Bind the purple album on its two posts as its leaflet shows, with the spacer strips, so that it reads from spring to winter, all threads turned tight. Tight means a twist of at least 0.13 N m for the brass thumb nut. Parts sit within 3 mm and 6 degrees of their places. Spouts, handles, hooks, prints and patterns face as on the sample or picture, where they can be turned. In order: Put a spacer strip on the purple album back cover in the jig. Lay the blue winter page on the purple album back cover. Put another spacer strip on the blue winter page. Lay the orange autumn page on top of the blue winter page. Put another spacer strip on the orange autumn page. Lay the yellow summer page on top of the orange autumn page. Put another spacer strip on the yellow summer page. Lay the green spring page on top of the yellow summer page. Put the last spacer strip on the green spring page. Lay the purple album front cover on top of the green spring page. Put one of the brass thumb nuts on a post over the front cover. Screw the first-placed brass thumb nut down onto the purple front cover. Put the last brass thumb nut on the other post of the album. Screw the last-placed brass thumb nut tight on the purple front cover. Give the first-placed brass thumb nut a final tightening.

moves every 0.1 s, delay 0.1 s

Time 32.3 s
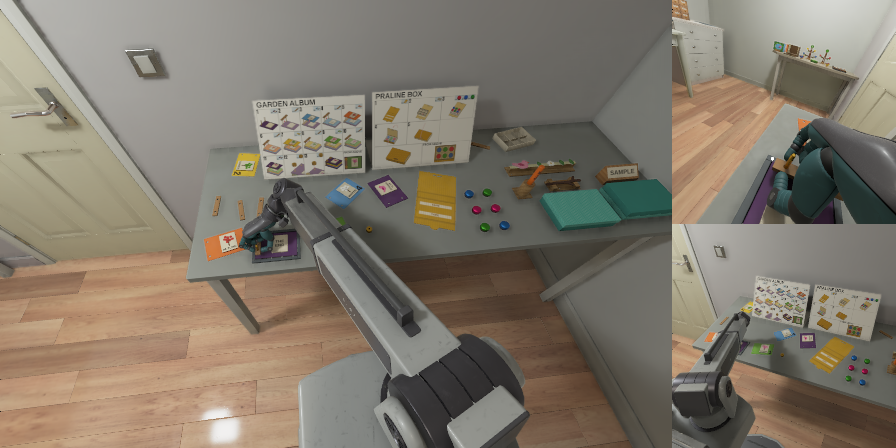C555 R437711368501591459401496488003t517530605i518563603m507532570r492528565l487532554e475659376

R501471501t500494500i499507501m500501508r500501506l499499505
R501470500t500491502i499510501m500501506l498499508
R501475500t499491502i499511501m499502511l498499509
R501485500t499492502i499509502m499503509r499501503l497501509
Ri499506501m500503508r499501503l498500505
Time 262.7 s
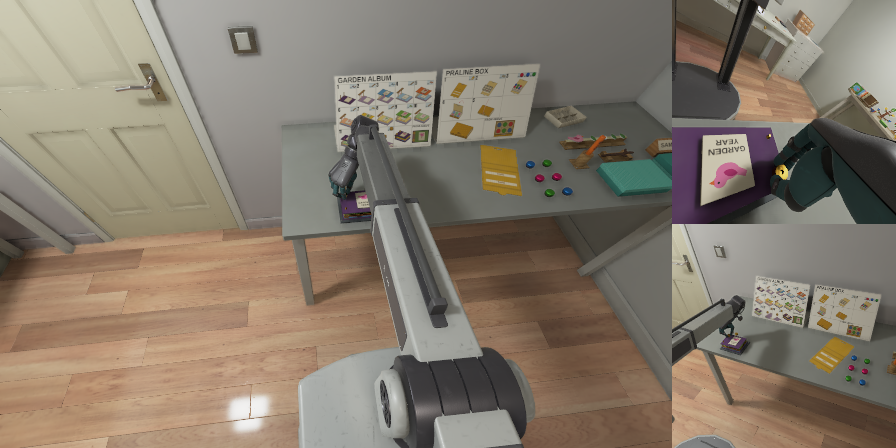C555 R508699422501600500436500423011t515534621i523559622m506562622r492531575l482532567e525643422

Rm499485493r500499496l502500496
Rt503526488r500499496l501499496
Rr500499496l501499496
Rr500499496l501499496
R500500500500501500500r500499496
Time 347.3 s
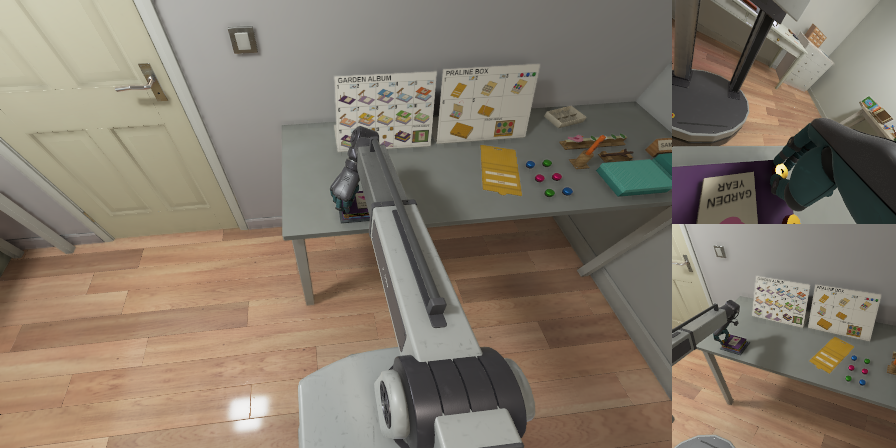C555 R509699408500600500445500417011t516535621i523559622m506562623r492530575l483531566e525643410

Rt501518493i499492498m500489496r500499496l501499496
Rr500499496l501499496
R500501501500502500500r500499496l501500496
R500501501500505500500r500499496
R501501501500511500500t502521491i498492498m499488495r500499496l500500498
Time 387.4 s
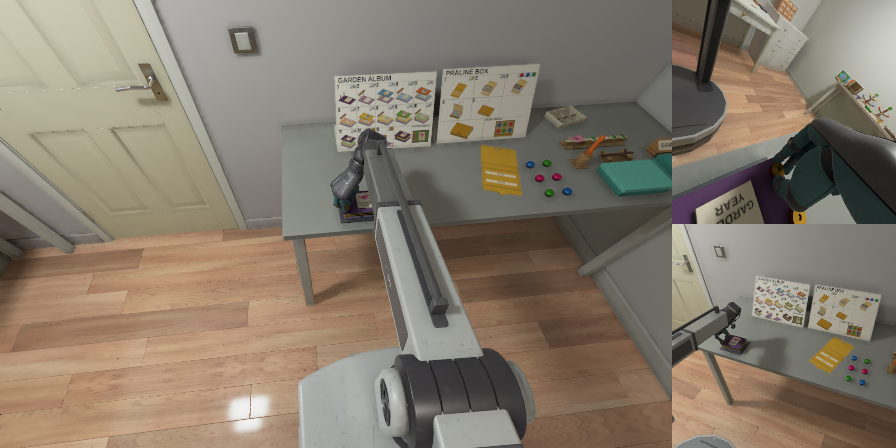C555 R508699409500600499419500441009t511535621i525561623m507557622r493529564l483531557e531643405

Rt509526488i496484495m498487494r499500498
Rt510526488
Rt511526487
Rm501489494
R500500500500503500500
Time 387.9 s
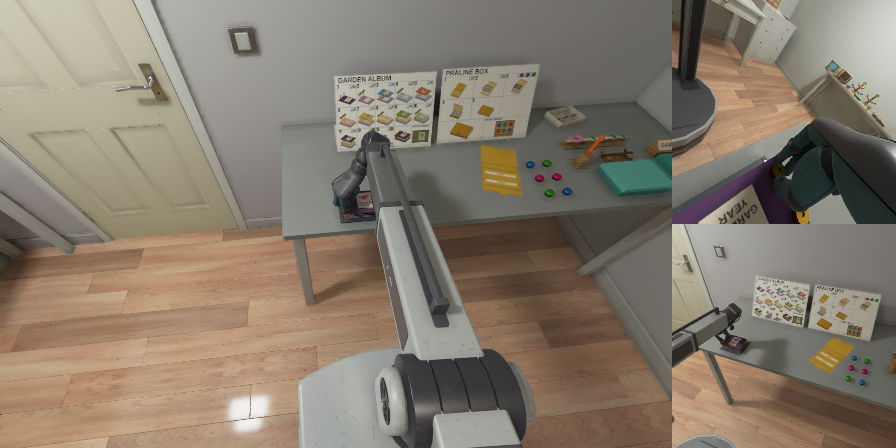C555 R508699409500600499417500444008t511535621i524561623m505555622r492529564l483531556e532643404

R500500500500511500500
R501500500500521500500
R502500500500526501500
R502500500500525501500t512526487i497483494m498490495
R502501500500517500500t511525489i497480493m498492497
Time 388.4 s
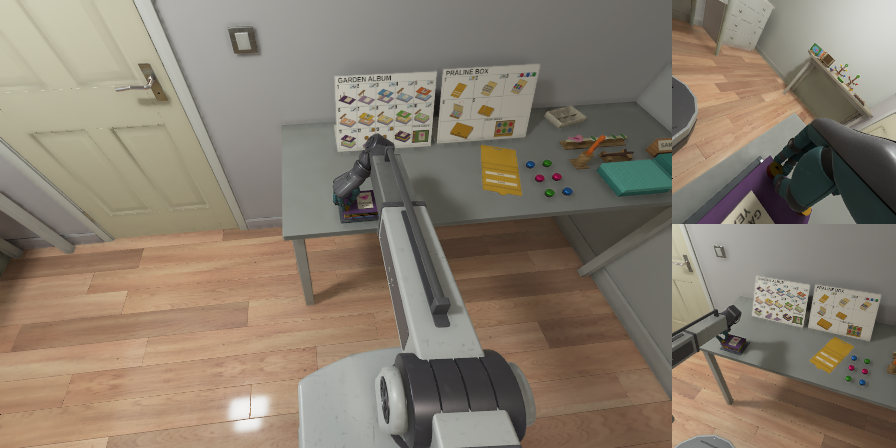C555 R508699409500600499405499469002t511538620i524562623m506548618r492529564l483531556e536643397

Rt512524489i496478492m499497500
Rt512522490m500497499
hold
hold
R501502498m499496498
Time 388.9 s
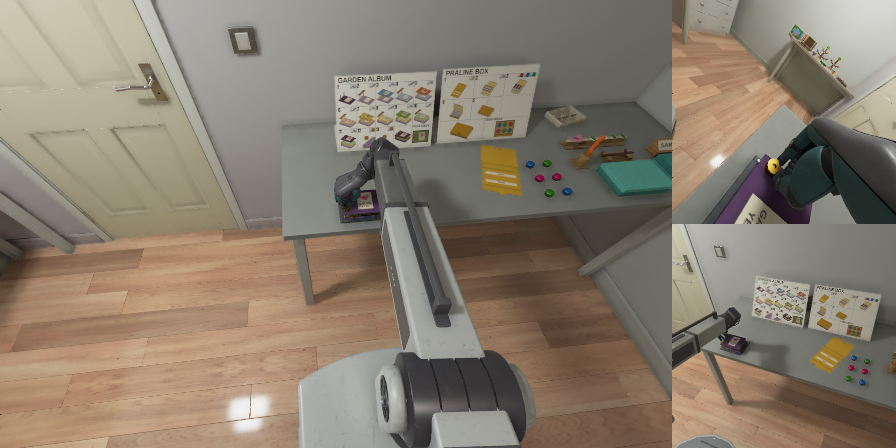C555 R508698410500600500402500479000t515540620i519560622m506546618r492529564l483531556e536642396

Rt506520491i501481494
R501502497500498500500t503509497i501492498m500498499r500500499
R501502495500496500500t500499500i500501500m501501500r500500501l499500500
R501502495500494500500r499500500l499500500
R501502497499493500500t501499500m501501500r500500499l501500500
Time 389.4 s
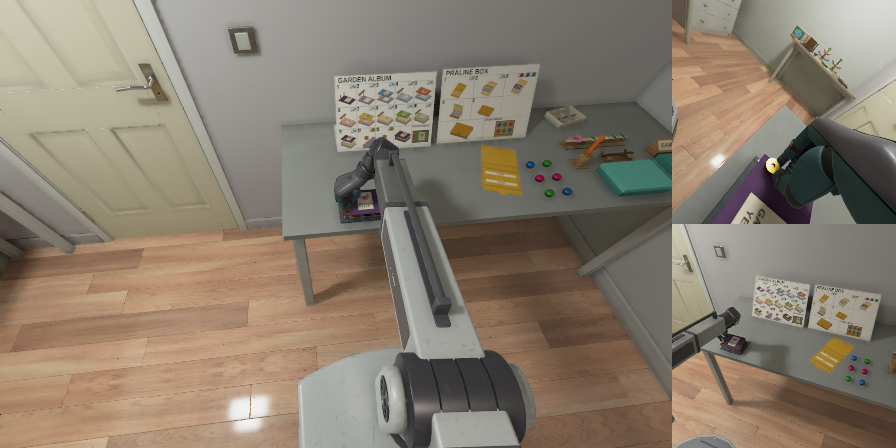C555 R508698409500600500403500476000t514539620i519562622m506546618r492529565l482531556e536642395

R501502498499493500500t501499500i500500499m500502500r500500499l501500500
R501502499499493500500t501498500i500502500m501503500
R501502499500494500500t501493501i500506500m501508502r500500502l500500502
Rt502487502i501513500m501517504r500501505l500500505
Rt503483502i502515500m502518504r500501505l500501510
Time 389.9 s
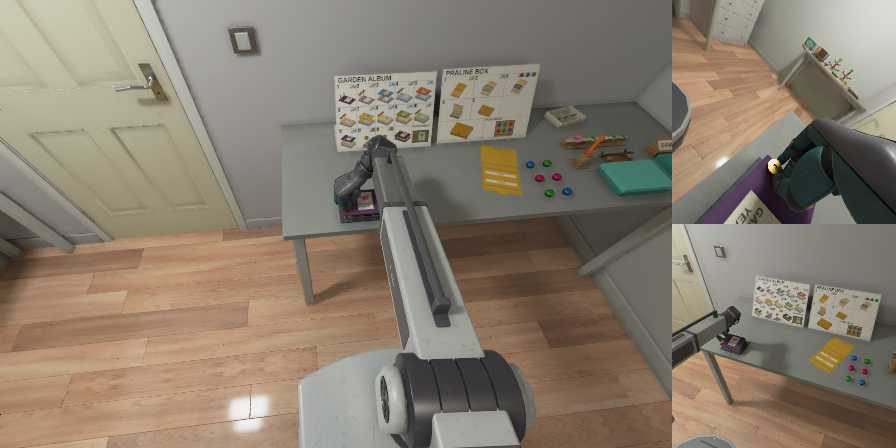C555 R508698408500600500406500466010t513534620i519567623m506551618r492529566l483531557e535642398

R501500499t502484501i503508499m501522504r499502510l500500506
Rt500494500i502501499m499516502l500500506
Rt499501500i502497500m499506501r499501506l500500505
Rt499504500i502497500m499500500l500501506
Ri501497500r500501501l500501502
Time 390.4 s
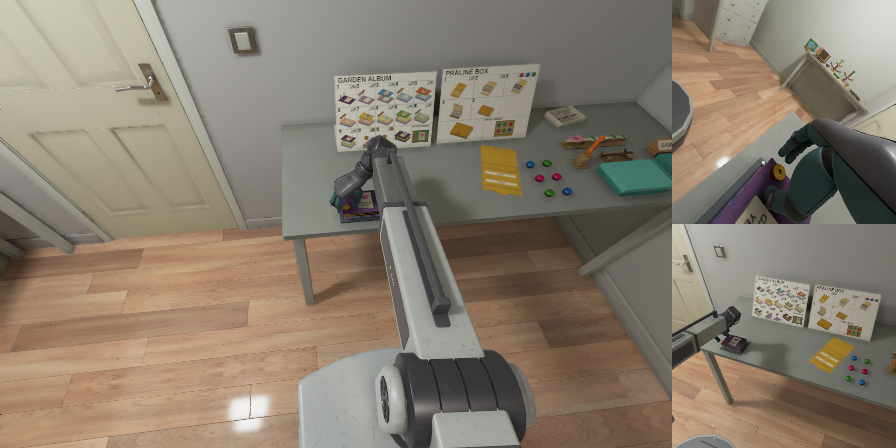C555 R509698408500600500406500465039t515521622i523576623m506574623r491531577l482531568e535642397

Ri501497500l500501502
R501497501m500499500
R501491500
R501484500
R500479500
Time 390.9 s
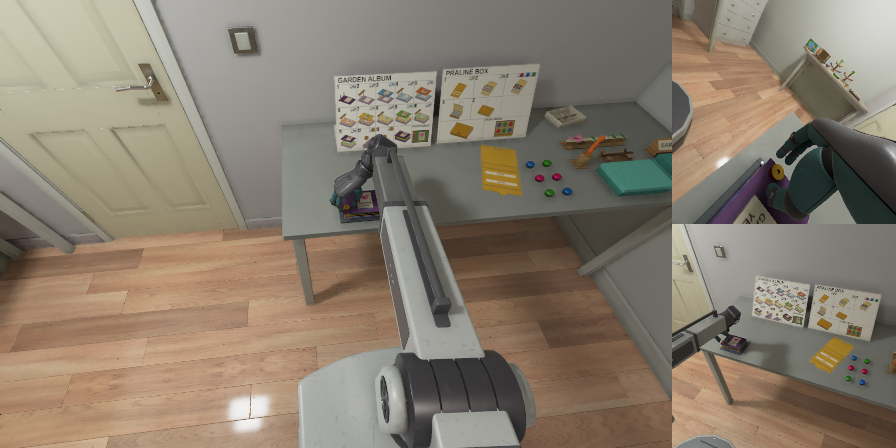C555 R509696408500600500406500465034t515523622i524572623m506572623r491532578l482532570e535639397

R500475501
R500472501
R501472500
R501471500
R501473500
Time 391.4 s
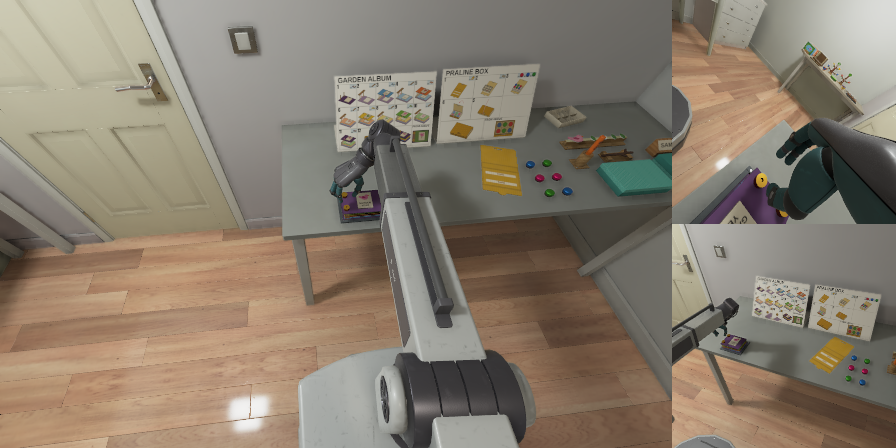C555 R509682408500600500406500465034t515523622i524572623m506572623r491532578l482532570e535627397

R500477501
R500484501
R500492501
hold
hold
